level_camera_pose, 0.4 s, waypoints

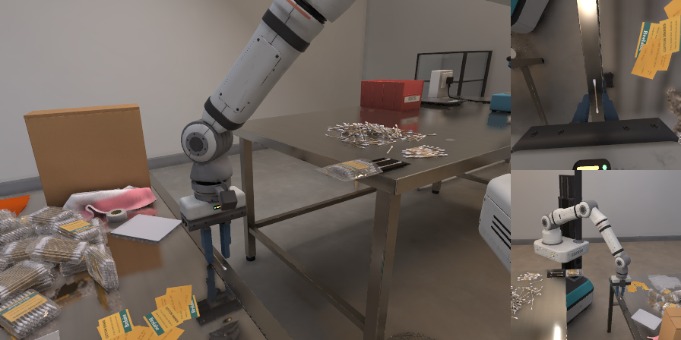R -85 340 526, 0 100 0, -87 0 -49, 22. Camera 838, -1 31 95, 100 4 0
R479585382500600500413500451022

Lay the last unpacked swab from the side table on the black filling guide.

R479586382500600500413500451022
